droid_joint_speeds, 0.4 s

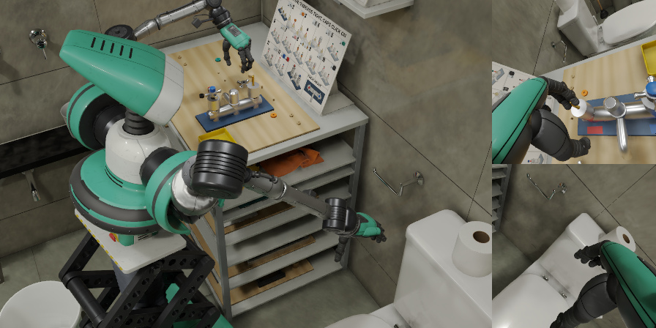R joints 24 147 -51 128 -2 13 124, 361 -468 933, 0 0 -100, 100 0 0, 96, tips 15 -12 123, 21 106 124, 4 106 125, -13 107 122, -28 104 102. L joints 113 52 -96 64 129 -82 -65, 591 288 1010, -1 0 -100, -22 98 0, 52, tips 15 -14 124, 23 -80 125, 6 -82 125, -10 -40 66, -21 -39 60. Torso joints 201. Base. Camera -407 -1041 2045, 45 59 -67, 77 -63 -4

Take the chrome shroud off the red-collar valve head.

[-0.01, 0.00, 0.00, 0.01, 0.00, -0.01, 0.00, 0.00, 0.000, 0.000, 0.000, 0.000, 0.000, 0.000, 0.000, 0.000, 0.000, 0.000, 0.000, 0.000, 0.000, 0.000, 0.000, -0.15, -0.31, -0.05, -0.16, 0.02, 0.23, 0.02, 0.48, 0.000, -0.001, 0.000, 0.000, 0.000, 0.000, 0.000, -0.002, 0.000, 0.000, 0.003, 0.000, -0.001, -0.003, 0.000, 0.003, 0.000, 0.000, 0.000]
